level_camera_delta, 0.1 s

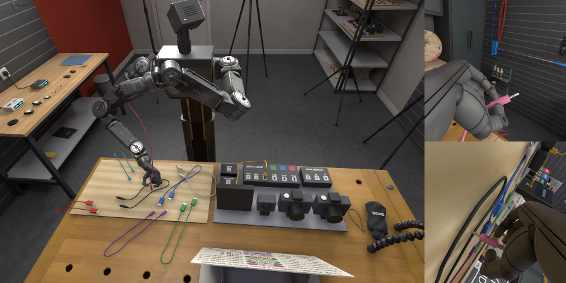R -317 884 654, -10 36 -93, 99 12 -6, 11, tips 14 21 90, 15 54 91, 5 37 62, -8 34 56, -18 33 50. L -337 416 709, -73 58 36, 58 26 77, 1, tips 15 -27 90, 16 -44 92, 6 -38 52, -9 -36 47, -19 -35 43. Base. Camera 925, -2 68 74, 100 4 0

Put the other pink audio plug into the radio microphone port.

R500501498499500500495t501504500i501496500m500500499r500500500l500500500 L500500500500500500499t501494497i501505498m500500500r500500500l500500500 B500500500
